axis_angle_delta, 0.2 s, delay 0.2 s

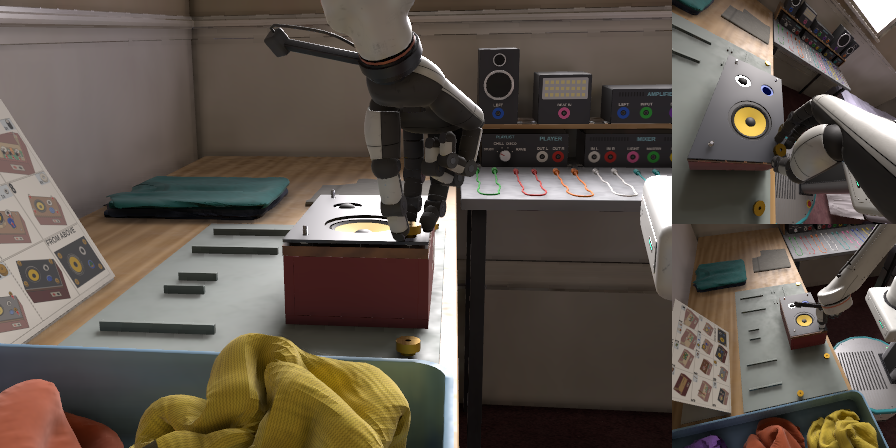R 450 96 137, -1 1 -100, -26 -97 0, 25, tips 21 44 176, 34 90 178, 8 89 177, -14 60 81, -32 59 74. Base. Camera 257 999 347, 29 -93 -23, -96 -29 -2

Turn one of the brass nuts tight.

position: -0.2 0.0 0.1; rotation: -0.01 -0.01 1.00 33.9; gripper: 2.7; thumb: 0.0 0.0 0.0; index: 0.0 0.0 0.0; middle: 0.0 0.1 0.1; ring: -0.1 -0.3 0.9; little: 0.2 -0.4 0.7
base: 0.0 0.0 0.0
